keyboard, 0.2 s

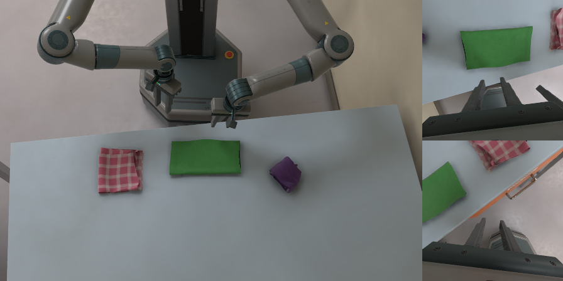R -130 1580 710, -6 97 -23, -78 9 61, 41. L 85 1534 623, -18 98 -1, -98 -18 -5, 44. Base. Camera 2430, 3 94 34, 100 -3 0

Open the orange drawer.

R> a54 f12 s4 k2 e10 l4
